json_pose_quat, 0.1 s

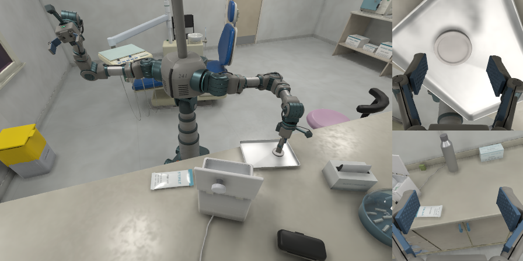R 451 -241 539, 69 67 -27, 65 -74 -17, 96. L 72 617 59, 5 3 -100, 99 -10 5, 76. Base. Camera 851 575 773, -64 -38 -67, -49 87 -3
{"right": {"position": [0.451, -0.241, 0.539], "rotation": [0.276, -0.761, -0.232, -0.539], "gripper": 0.096}, "left": {"position": [0.072, 0.617, 0.059], "rotation": [0.006, 0.742, 0.670, 0.030], "gripper": 0.076}, "base": [0.000, 0.000, 0.000]}

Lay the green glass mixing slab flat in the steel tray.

{"right": {"position": [0.450, -0.241, 0.539]}, "left": {"position": [0.082, 0.614, 0.090], "rotation": [0.003, 0.750, 0.653, 0.101]}}
